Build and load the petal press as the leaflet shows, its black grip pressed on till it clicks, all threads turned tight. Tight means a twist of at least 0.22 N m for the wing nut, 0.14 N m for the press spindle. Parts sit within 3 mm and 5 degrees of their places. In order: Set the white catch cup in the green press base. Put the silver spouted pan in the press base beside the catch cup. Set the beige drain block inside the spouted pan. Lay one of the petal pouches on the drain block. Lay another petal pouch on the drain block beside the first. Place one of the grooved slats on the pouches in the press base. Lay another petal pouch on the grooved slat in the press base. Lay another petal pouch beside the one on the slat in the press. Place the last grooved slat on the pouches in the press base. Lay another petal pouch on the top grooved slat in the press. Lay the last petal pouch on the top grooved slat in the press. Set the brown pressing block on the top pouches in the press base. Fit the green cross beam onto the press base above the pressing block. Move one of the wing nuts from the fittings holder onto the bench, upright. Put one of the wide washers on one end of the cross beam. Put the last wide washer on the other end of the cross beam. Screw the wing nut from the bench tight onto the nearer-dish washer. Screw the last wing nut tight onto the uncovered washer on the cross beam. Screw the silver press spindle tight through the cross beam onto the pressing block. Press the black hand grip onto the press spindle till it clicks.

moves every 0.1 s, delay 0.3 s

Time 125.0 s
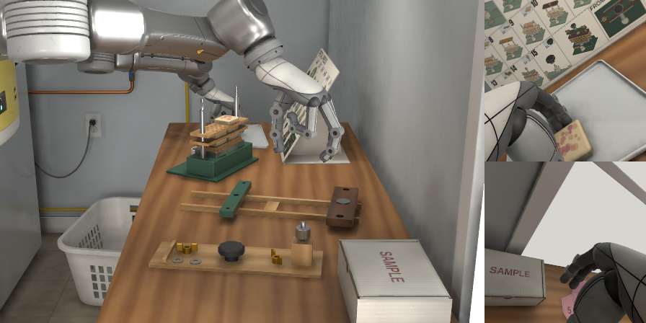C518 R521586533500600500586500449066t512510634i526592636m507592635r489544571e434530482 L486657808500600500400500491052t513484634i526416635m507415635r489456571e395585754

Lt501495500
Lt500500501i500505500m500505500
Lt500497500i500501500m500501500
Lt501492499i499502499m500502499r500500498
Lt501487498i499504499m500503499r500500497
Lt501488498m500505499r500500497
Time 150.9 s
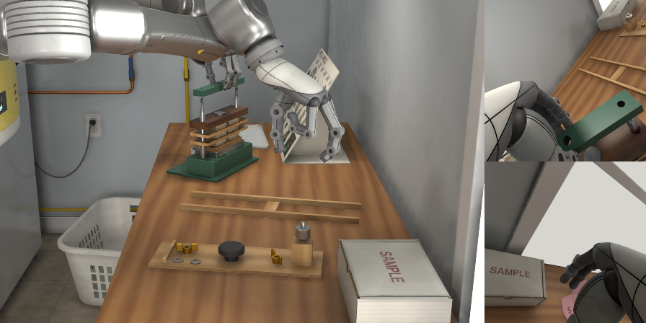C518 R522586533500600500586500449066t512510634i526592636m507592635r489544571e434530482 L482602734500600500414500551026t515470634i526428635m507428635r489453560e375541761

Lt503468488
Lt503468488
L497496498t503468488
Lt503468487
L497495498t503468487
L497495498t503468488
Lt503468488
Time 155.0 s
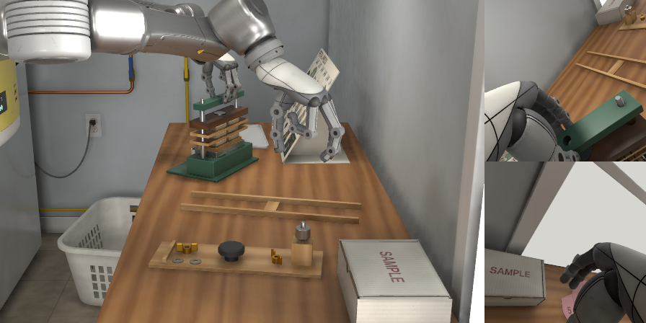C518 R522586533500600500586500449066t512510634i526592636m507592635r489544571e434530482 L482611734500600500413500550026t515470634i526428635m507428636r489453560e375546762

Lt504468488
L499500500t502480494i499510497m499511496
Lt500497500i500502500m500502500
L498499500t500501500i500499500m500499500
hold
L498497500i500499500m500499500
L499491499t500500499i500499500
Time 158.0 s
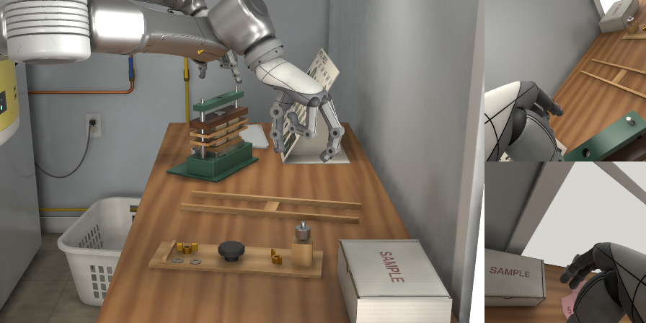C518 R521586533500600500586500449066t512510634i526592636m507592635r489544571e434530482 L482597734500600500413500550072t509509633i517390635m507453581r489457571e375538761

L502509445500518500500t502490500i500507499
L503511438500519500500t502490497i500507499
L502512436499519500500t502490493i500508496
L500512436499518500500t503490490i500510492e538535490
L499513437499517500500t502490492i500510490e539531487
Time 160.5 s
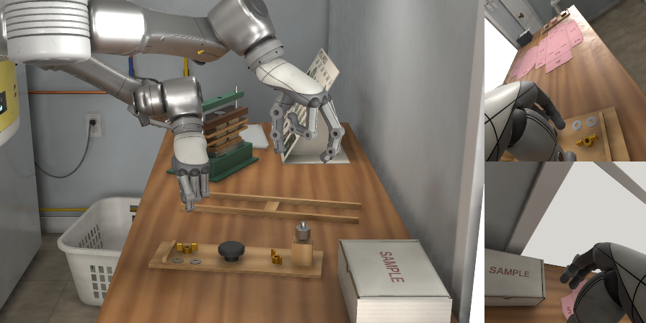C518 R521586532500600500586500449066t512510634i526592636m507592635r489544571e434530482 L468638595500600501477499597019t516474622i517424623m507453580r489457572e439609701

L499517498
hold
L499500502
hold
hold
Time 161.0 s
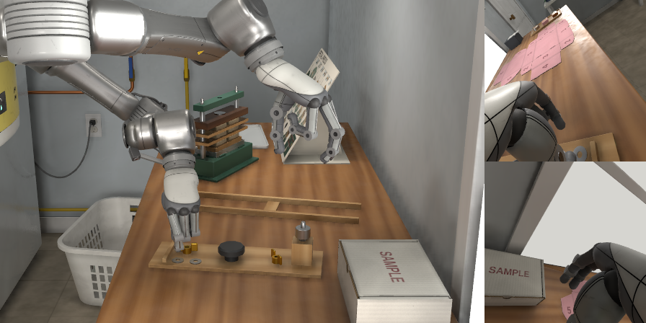C518 R521586532500600500586500449066t512510634i526592636m507592635r489544571e434530482 L465651580500600500479500598019t516474622i517424623m507453580r489456572e438616688

hold
hold
L500500503
hold
L500500502
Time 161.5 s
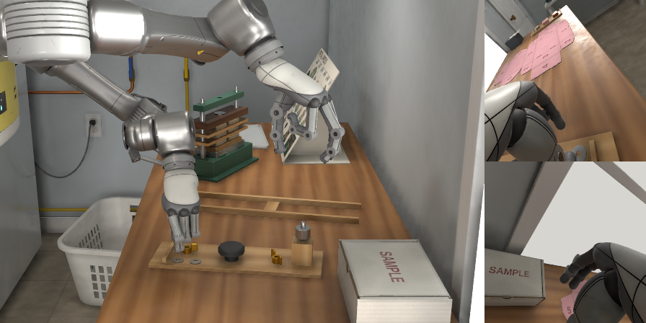C518 R521586532500600500586500449066t512510634i526592636m507592635r489544571e434530482 L465651580500600500479500598019t516474622i517424623m507453580r489456572e438617688

hold
hold
L497504503
L496510505
L496515505
L498516502
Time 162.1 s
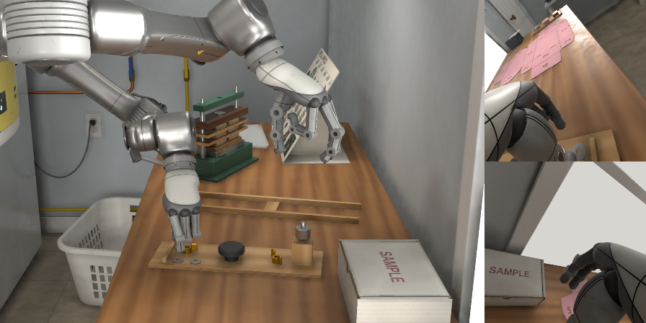C518 R521586532500600500586500449066t512510634i526592636m507592635r489544571e434530482 L465652581500600500479500598019t516474622i517424623m507453580r489456572e438617689

L499514501
L499511501
L500511502
hold
L502510503499501500500
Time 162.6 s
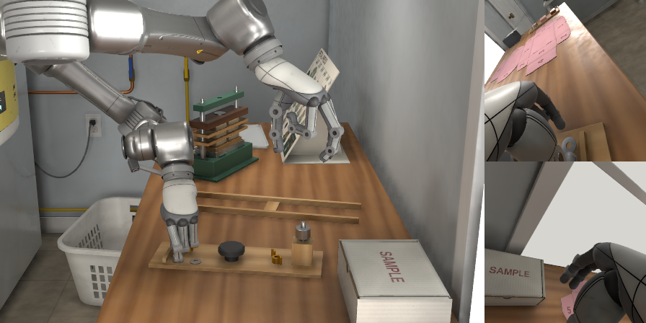C518 R521586532500600500586500449066t512510634i526592636m507592635r489544571e434530482 L463657581500600501479499598021t515476621i517424623m507453580r489456572e436619689

Lt500497502
hold
L502509503t500498501i500501500
L502506503t501495500i501505500
L502503503
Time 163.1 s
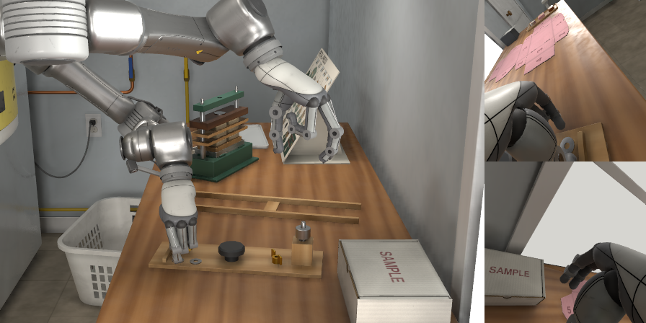C518 R521586532500600500586500449066t512510634i526592636m507592635r489544571e434530483 L463657581501600502479498598022t515476622i517424623m507453580r489456572e436619688

L501501502i501505500
L500501502t501496501i500505500
L499501502t501496501i500505500
Lt500496501i500505500
L499501501t501496500i501505500
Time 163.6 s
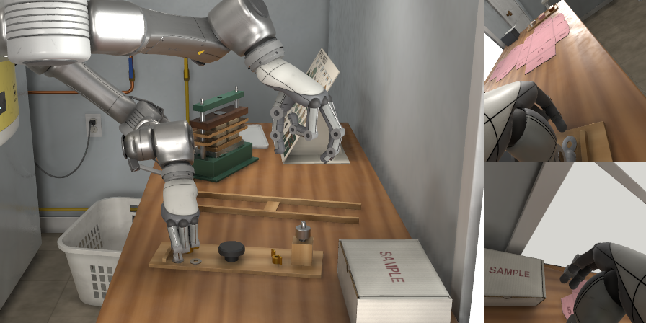C518 R522587532500600500586500449066t512510634i526592636m507592635r489544571e434530482 L464657582500600502479498598014t516472621i518430624m507453580r489456572e436619689

Lt501496500i501505500
Lt501496500i501505500
Lt501496500i500505500
Lt501496500i500505500
Lt500496501i500505500
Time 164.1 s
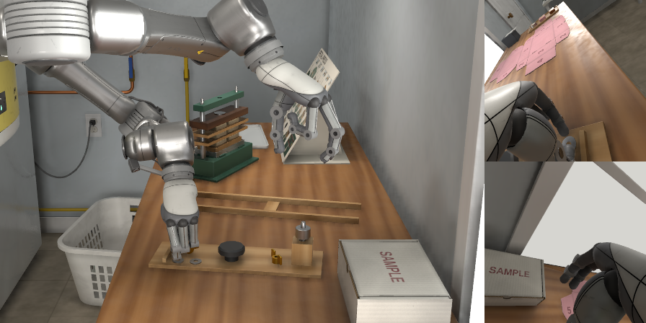C518 R522586532500600500586500449066t512510634i526592636m507592635r489544571e434530482 L464657582500600501480499598003t517465622i519438624m507453580r489456572e436619689

Lt501496501
Lt501496500
L499500501t501494500i500502500
L499501501t500497499i500503499m500500499
L499502501t500495498i501506497m500500497r500500497
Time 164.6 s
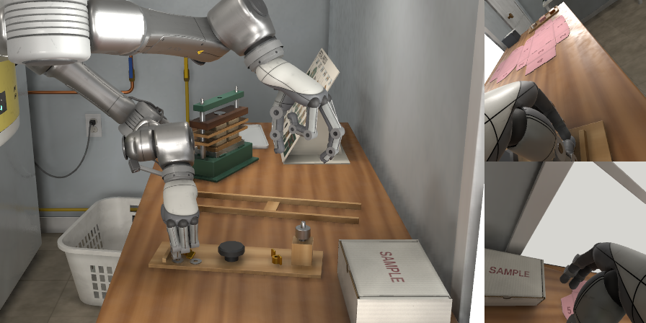C518 R521586532500600500586500449066t512510634i526592636m507592635r489544571e434530482 L464657582500600500480500598000t518459623i519444624m507453580r489456572e436619689

Lt500497498i501504497m500500496
Li501504498r500500497
Lm500500497r500500497
Lm500500497r500499497
Li500503498
hold
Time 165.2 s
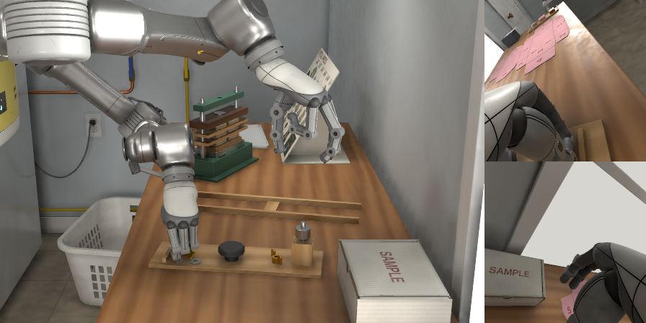C518 R521586532500600500586500449066t512510634i526592636m507592635r489544571e434530482 L464658582500600500480500598000t518457622i520445624m507453577r489456569e435619689

hold
L499498501i501502499
L499497501t501498499
hold
L499498501
L499498501
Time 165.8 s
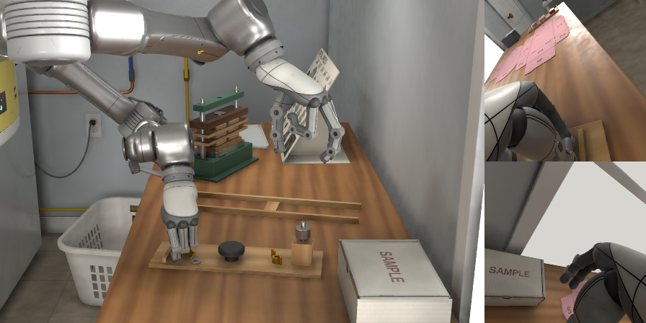C518 R521586532500600500586500449066t512510634i526592636m507592635r489544571e434530482 L464657582500600500480500598000t518457622i520444624m507453574r489455566e435619690

hold
L500498501
hold
hold
hold
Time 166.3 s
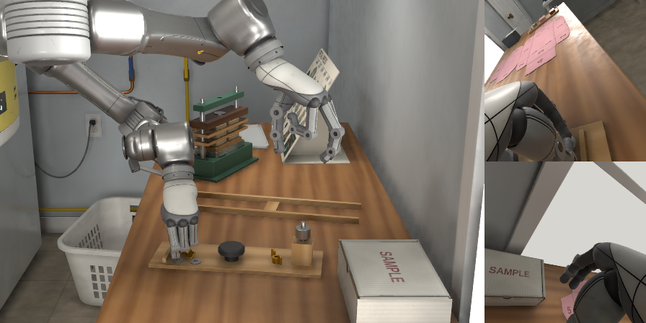C518 R521586532500600500586500449066t512510634i526592636m507592635r489544571e434530482 L464657582500600500480500598000t518457622i520444624m507453574r489455566e436619690

L499493501t500500499i500500499
L499487501t499508500i499491500m500500502r500501502
L499484500t498516500i498482500m500501504r500501505
L498486500t497516501i497481501m500501504r500501505
L498491501i498488500m500500504
L499496501
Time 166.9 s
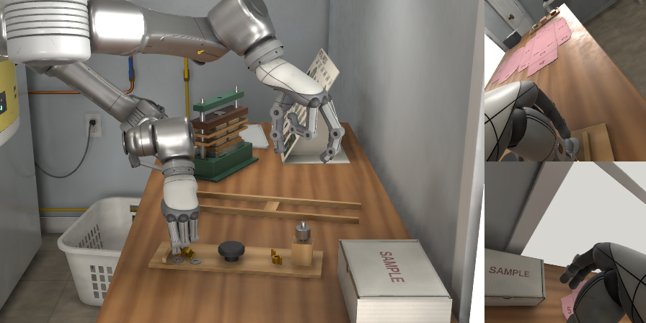C518 R521586532500600500586500449066t512510634i526592636m507592635r489544571e434530482 L464653582500600500480500598004t517465622i519435623m507453576r489456568e437617690

Lt500501500
hold
L499498501i500501500
L499492501
L499485501
L499482501
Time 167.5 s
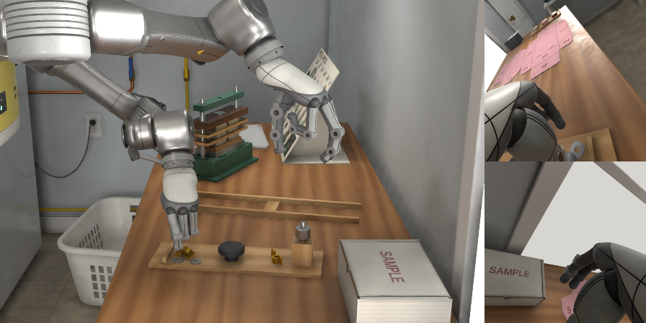C518 R521586532500600500586500449066t512510634i526592636m507592635r489544571e434530482 L464651582500600500480500598020t516475622i517423624m507453580r489457571e438616689

L499484501
L499490501
hold
hold
hold
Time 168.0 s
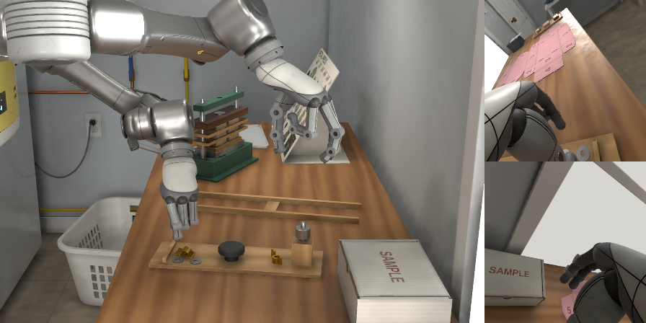C518 R521586532500600500586500449066t512510634i526592636m507592635r489544571e434530482 L464644582500600500480500598020t516475622i517424624m507453580r489457571e440613689

Lt500500501i499499502
Lt498506506i498491508
Lt496518512i498478512
Lt494529510i500470508
Lt495526503i501476501
hold
Lt499508498
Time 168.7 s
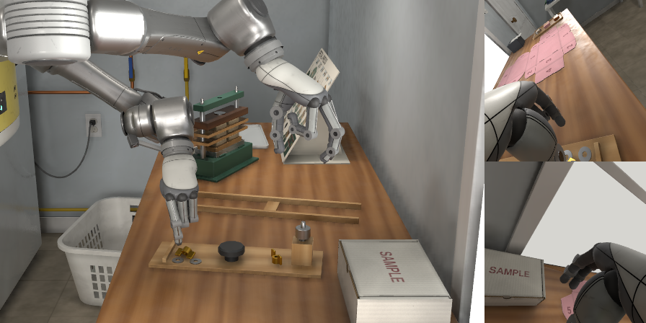C518 R521586532500600500586500449066t512510634i526592636m507592635r489544571e434530482 L464644582500600500480500598050t511493635i515400636m507453580r489457571e441613689

hold
hold
L499498502502492492500t501493501i500501500
L499498503505484484500t502490501i500504500
L499497503508479479500t502488500i500506499
L499496502509477478500t502490500i500504499
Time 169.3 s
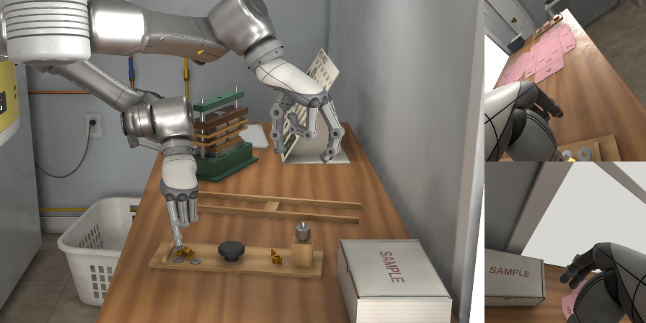C518 R521586532500600500586500449066t512510634i526592636m507592635r489544571e434530482 L464644582501600501479500598071t509510633i516392636m507453580r489457571e440614689

L500497501511476478500t502490500i500504498
L500497501514476478500t502490500i500505499
L501497501516476479500t502490500i500507500
L501498501517476481500t501496500i500509500
L502499500517478484500t501497500i500505500
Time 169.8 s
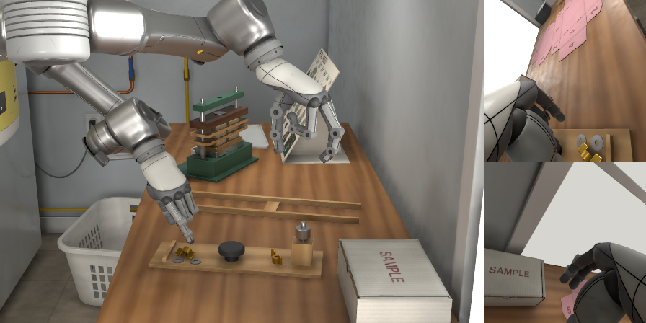C518 R521586532500600500586500449066t512510634i526592636m507592635r489544571e434530482 L466643584531592522444499583048t512492634i516403636m507453580r489457571e437621675

L503500500517480485500i500504500e467525449
L502505501515483489500t500499500i500503500e450537455
L499513503512486493500t500490499i501512499m500500498r500499498e457529467
L499515502508492495500t500501500i500502500m500500501r500500501
L500515501505496497500t500496500i500505500m499500500r500500501
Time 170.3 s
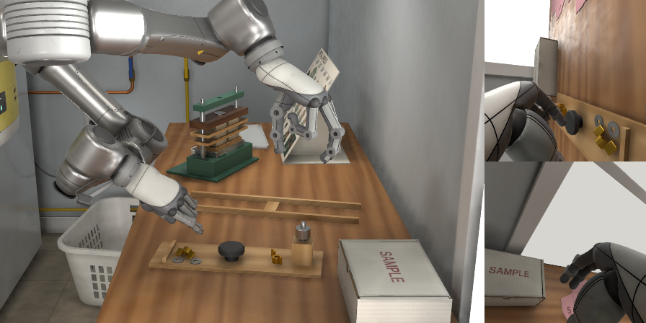C518 R522587532500600500586500449066t512510634i526592636m507592635r489544571e434530482 L468641585541572556419500559036t513485634i516412635m507453580r489457571e433625656

L500511501t499504500i499495500m500500501e501499499
L499504501500500499500
L499500501i500496500
hold
Lt500499500
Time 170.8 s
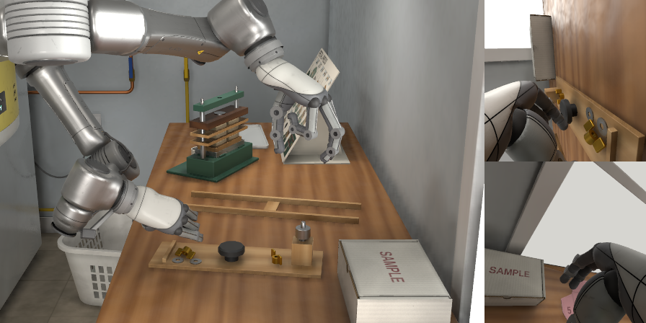C518 R522587532500600500586500449066t512510634i526592636m507592635r489544571e434530483 L468648586536561570411499546031t513482634i516417635m507453580r489457571e422632647

L499504500499501500500t500497500i500502500e503499504
L499510500497504499500t500493500i500507500m500500499r500500498e504500510
L499513500495504499500t500500501i500501500m500500501r499500500e501502512
L500512501495502500500t500496500i500505500m500500499r500500499
L500509501t500502500i500498500m500500501r500500501
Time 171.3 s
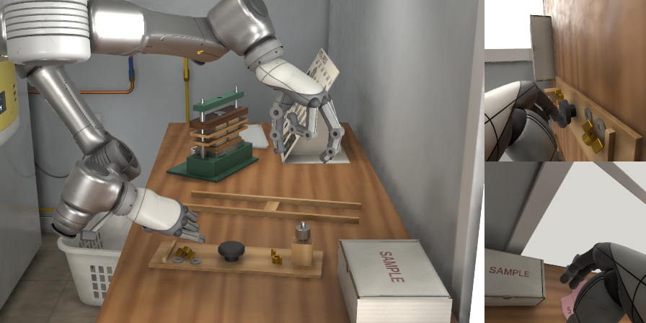C518 R521587532500600500586500449066t512510634i526592636m507592635r489544571e434530482 L468649585538562569412501548031t513482634i516416635m507453580r489457571e423632649

L501507500t500502500
L502505499
L503503499
L502502499
L501502499
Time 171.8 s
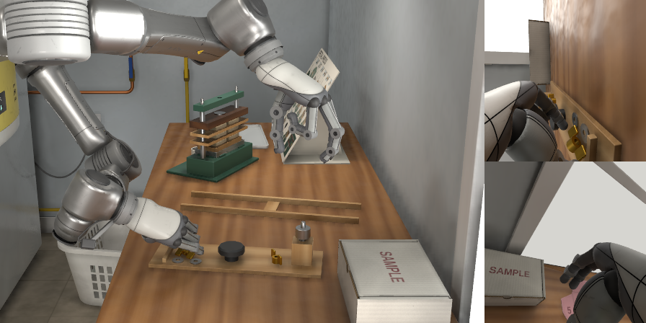C518 R521586532500600500586500449066t512510634i526592636m507592635r489544571e434530482 L468655585540565565414503550029t513481634i516418635m507453580r489457571e422633651

L501502500
hold
hold
L499499501
L500497502500498501500i500504500e504497497
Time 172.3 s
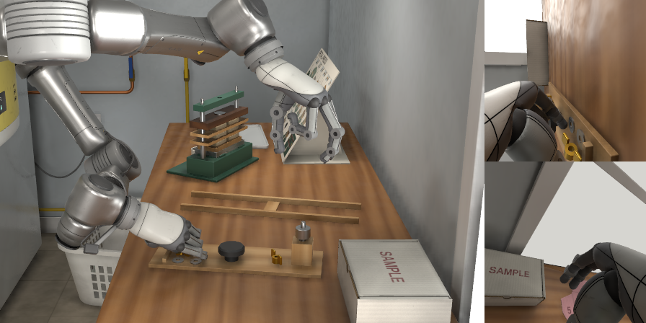C518 R521586532500600500586500449066t512510634i526592636m507592635r489544571e434530482 L470656584540565565414503550031t513483634i516417635m507453581r489457571e422633650

L500494503500495502500i500505500e507494493
L501495503501493502500i500505500e508492491
L500496502501493502500i500502500e507492491
L500498502t500494499i500504499m500500499r500500499e507493494
Lt500499500i500501500r501500500e506495498
L500500501t501497500i500502500r500500501
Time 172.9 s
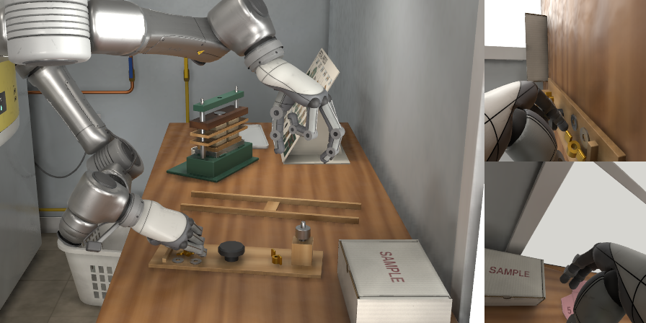C518 R522587532500600500586500449066t512510634i526592636m507592635r489544571e434530482 L470655585534566567411501545029t513482634i516421635m507453581r489457571e424631649

Lt501496500m500500501r500500501
hold
Lt500500501
Lt500497499i500505499m500500499r500500499
Lt500498500i499502500m500499500
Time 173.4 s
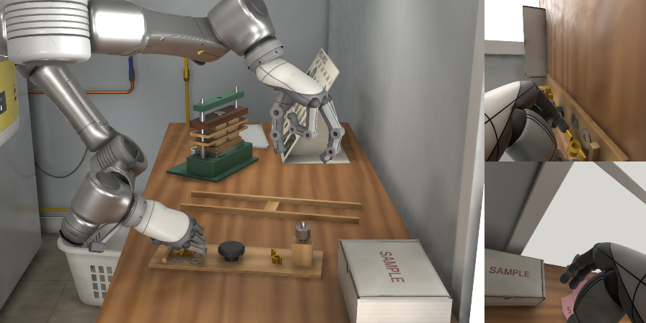C518 R521586532500600500586500449066t512510634i526592636m507592635r489544571e434530482 L470655585531566569409500542022t514477634i517424635m507453580r489457572e426629648

Lt501495500i500503500
Li500503501
Lt501496500i500504500
Lt501496500i500505500
Lt500498499i500503499
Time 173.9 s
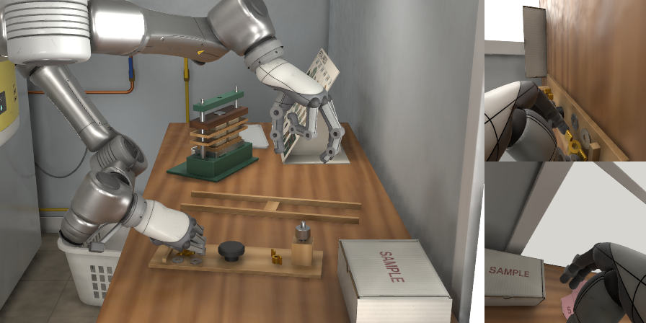C518 R521586532500600500586500449066t512510634i526592636m507592635r489544571e434530482 L470655585531566569409500542016t515472634i516428635m507453580r489457571e426629648

Lt500494498i501507498m500500498r500500499
Lt501490498i502511497m500500496r500500497
Lt501489498r500500497
Lt501489497i502511497m500500497r500500497
Lt501488497m500500497r500500497
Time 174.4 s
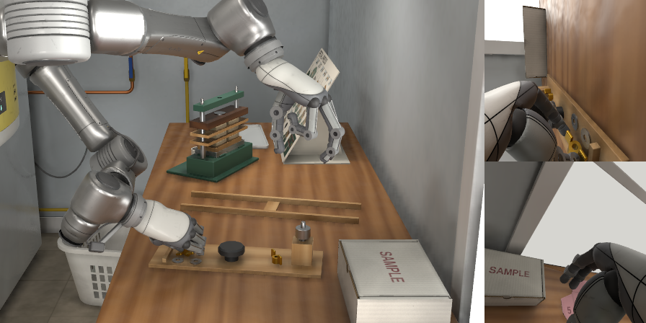C518 R521586532500600500586500449066t512510634i526592636m507592635r489544571e434530482 L470655585531566569409500542013t515471634i517430635m507452578r489456570e426629648

Lt500488497i501512497m500500497r500500497
L499498501t500488498m500500497r500499497e505496499
L499496501t501488497m500500497r500499497e507494500
L499493501t501488497m500500497r500499497e502498498
L499490501t500492498i501507498m500500497r500499497e495503496
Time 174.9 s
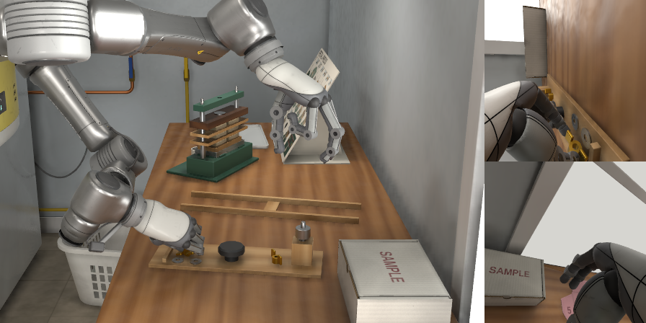C518 R521586532500600500586500449066t512510634i526592636m507592635r489544571e434530482 L470655585531566569409500542013t515470634i516430635m507452574r489456565e426629648

L498484501t500495499i501505499m500500497e489507494
L499481501t500495499i501505499m500499498r500498499e487508492
L499486501t500496499i501505499e491505493
Lt499505502i499495502m499501512r500502511
Lt499503502i499497502r500503511
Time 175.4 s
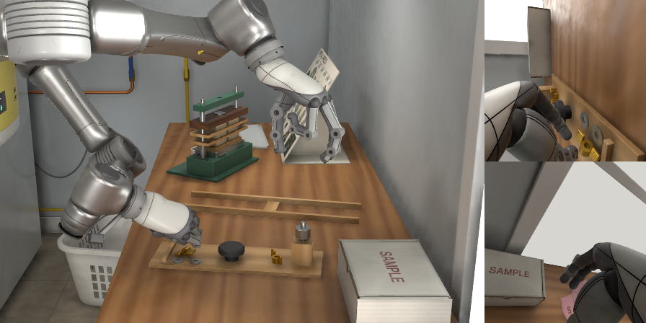C518 R521586532500600500586500449066t512510634i526592636m507592635r489544571e434530482 L470649585531566568409500542002t516463632i518438634m507452569r489454561e423631646

Lt500500502i500499502
L499499501t500496500i500504500
Lt501495500i500505500
Lt501495500i500505500
Li501505500
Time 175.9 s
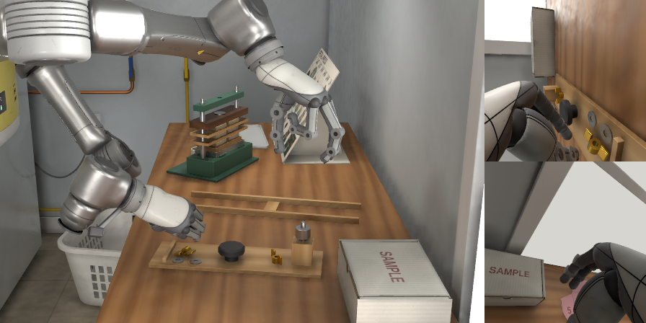C518 R522587532500600500586500449066t512510634i526592636m507592635r489544571e434530482 L470648585531566569409500542002t516464634i517437636m507453580r489456571e422631646

Lt500500501i500502500
L496503503499500498500t499505500i499493500e502500504
L492507506498500496500t499506500i499491500e503501510
L492509506498501496500e503500511
L495509503e504498506
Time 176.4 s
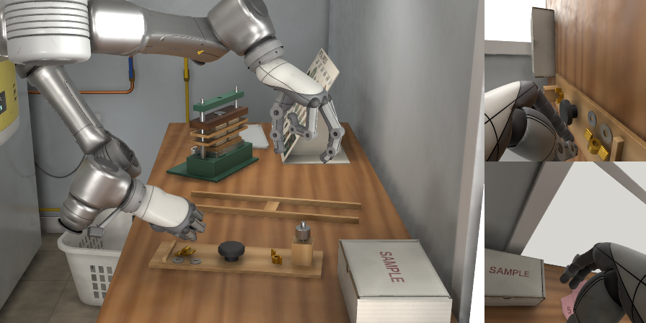C518 R521587532500600500586500449066t512510634i526592636m507592635r489544571e434530482 L470648586532566568409501542000t517460635i517441636m506453580r489456571e423631646

L499509501e505497502
L500508500e506496501
L502505500e505496499
L504502499
L506499498
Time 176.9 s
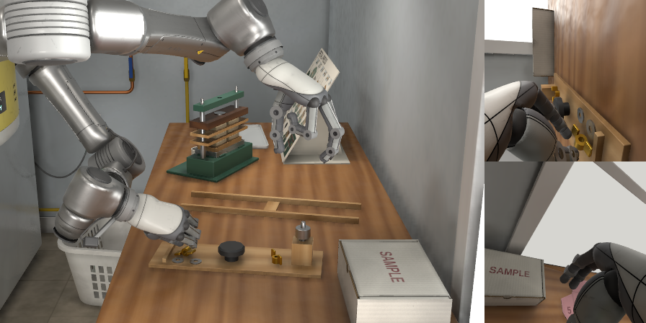C518 R521587532500600500586500449066t512510634i526592636m507592635r489544571e434530482 L468653587535565567410505543005t516465635i517434636m506453581r489456571e425631650

L507499497e508493496
L503499495e509491495
L497499494e508492493
L494499493e505493493
L495500495e505494494
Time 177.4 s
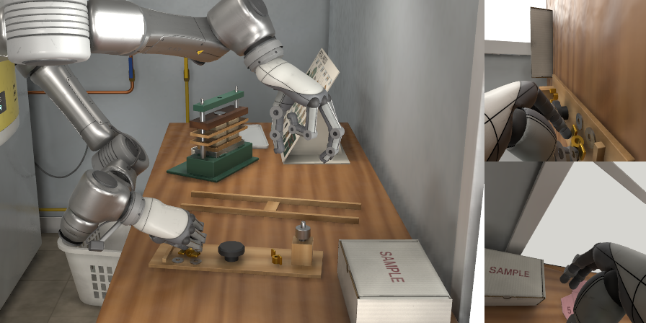C518 R521586532500600500586500449066t512510634i526592636m507592635r489544571e434530482 L471654585535565567410504542005t516465635i517435636m506453581r489456571e427629649

L497501496e504495495
L498502497e503497495
L498503497t500500499e502498496
L497504497i500499499e501498496
L497503497e499500497
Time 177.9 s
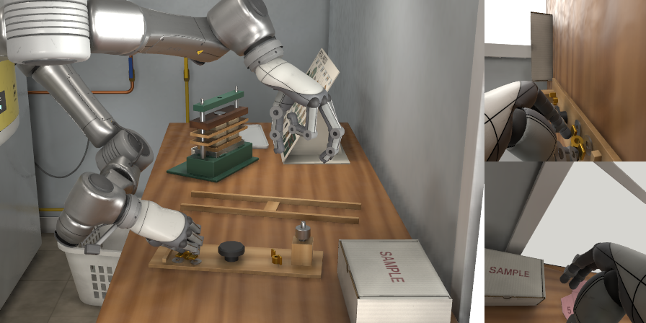C518 R521586532500600500586500449066t512510634i526592636m507592635r489544571e434530482 L470654582535565567410505543005t516465635i517434636m507453581r489456571e429626646

L498501498e496503497
L499498501i500501500e494505499
L500495503t500495499i501505499m500500498r500500499e494506501
L500494504t500491498i501508498m500500496r500500497e496504501
Lt500491498i501508498r500500497
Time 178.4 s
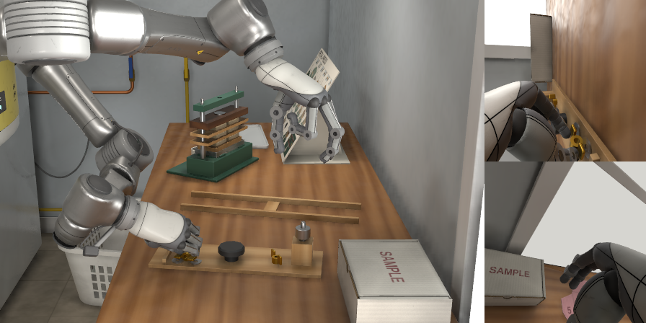C518 R522587532500600500586500449066t512510634i526592636m507592635r489544571e434530482 L469654581535565567410504542006t516465634i517434635m507453581r489456571e429626645

Lt499504502i499495502m500501500r500501500
Lt499507502m500500502r500500503
Lm500500502
L499498501t499506500i499494500m500500502
L499496501t499508500i500492500e498501498
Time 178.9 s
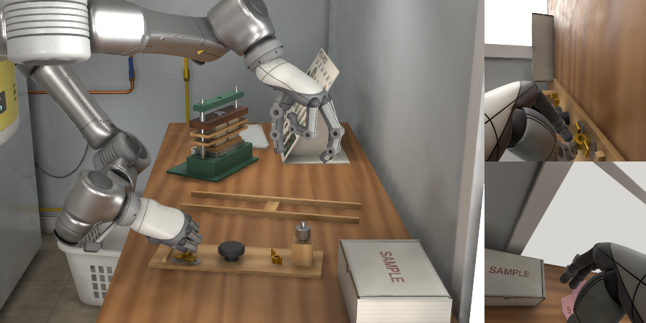C518 R521586532500600500586500449066t512510634i526592636m507592635r489544571e434530482 L469653582535566567410504543002t516463634i517436635m507453579r489457570e428627646

L499494501498500501500t498510500i499490500e499501500
L498493501495500502500t498510500i499489500e502499503
L499493501493500502500t499509500i500490500e506497506
L499494501492500502500t499506500e506497507
L498496501492500502500i500497500
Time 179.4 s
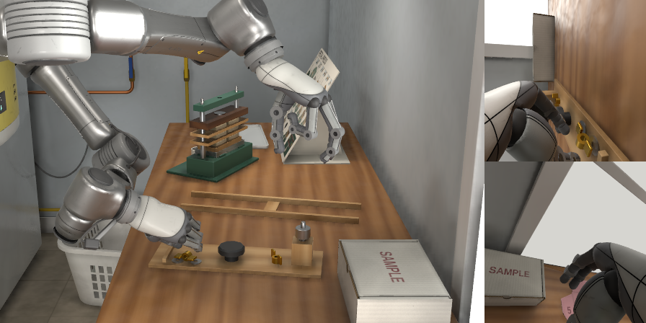C518 R521586532500600500586500449066t512510634i526592636m507592635r489544571e434530482 L469651582534567566410504543018t515473634i516426636m507453581r489456572e427627646

L498497500492500502500
L498499500493500502500e493507505
L498500501494500502500
L498503501495500502500
L499504501
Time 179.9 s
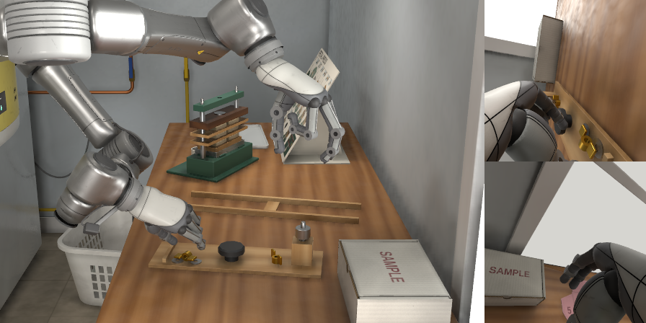C518 R521586532500600500586500449066t512510634i526592636m507592635r489544571e434530482 L469650581531577556409507542029t513481634i516417636m507453580r489456572e429627649

L499505501
L499504501
L499503501
hold
L499499501499500500500
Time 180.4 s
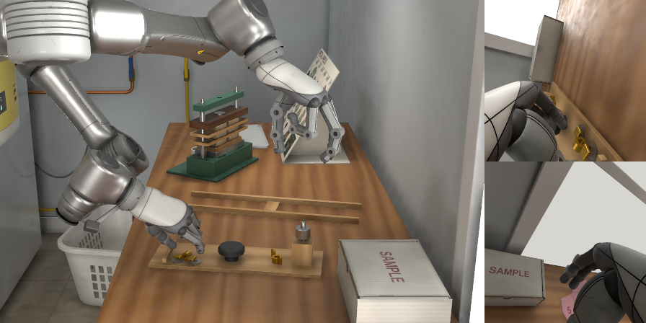C518 R522586532500600500586500449066t512510634i526592636m507592635r489544571e434530482 L468652581529580552409507542029t513481634i516417636m507453580r489456572e426630651

L499499501
hold
L500501501
L500504500501500501500
L500506500
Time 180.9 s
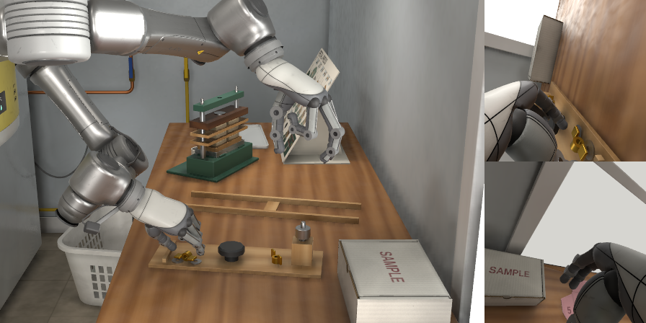C518 R521586532500600500586500449066t512510634i526592636m507592635r489544571e434530482 L468653581529581551409507541029t513481634i516417636m507453580r489456572e426630651

L500505500
L500504501
L499504501
L499503501
hold
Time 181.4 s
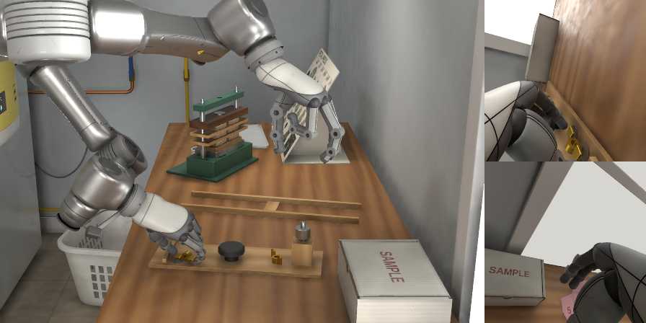C518 R521586532500600500586500449066t512510634i526592636m507592635r489544571e434530482 L469655581529581552409506542029t513481634i516417636m507453580r489456572e425630651

Lt500501500
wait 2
L499498501
L499496501
L499492501t500501500
L499488501
L499489501
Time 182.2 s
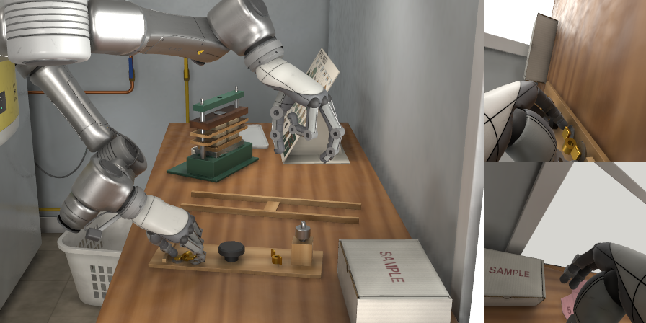C518 R521587532500600500586500449066t512510634i526592636m507592635r489544571e434530482 L469656581529581552409505542029t513481634i516417636m507453580r489456572e425631651

hold
L499498501500499500500
hold
Lt500499500i500501500
L499498501502501499500t501496500i500505500
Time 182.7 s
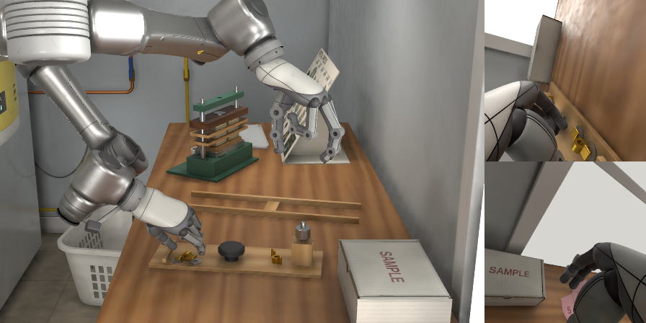C518 R521586532500600500586500449066t512510634i526592636m507592635r489544571e434530482 L469652581529581552409506542030t513481634i516417636m507453580r489456572e426630651

L499496501506502498500t501492500i500508500
L499496501506502498500t502490500i500510500
L499498501t502489500i500511500
L499500501501501500500t501491500i500506500
Lt500497500i500505500
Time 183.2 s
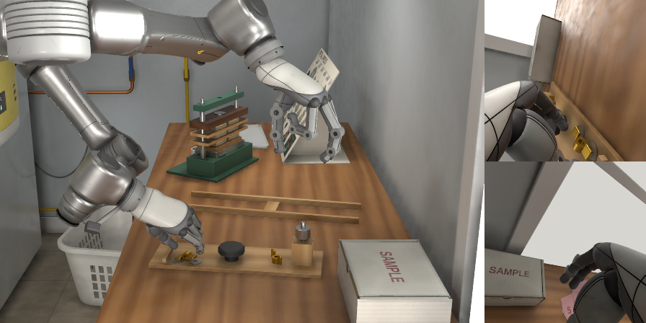C518 R521586532500600500586500449066t512510634i526592636m507592635r489544571e434530482 L469651581530578555410505543021t514476634i516423636m507453580r489456572e427629649

Li500502500
L499500501t500494498i501509497m500500499r500500499
Lt500499500i500501500m500499500
L499500501t500497499i500503499m500500499
Lt500493498i501507498m500500497r500500497
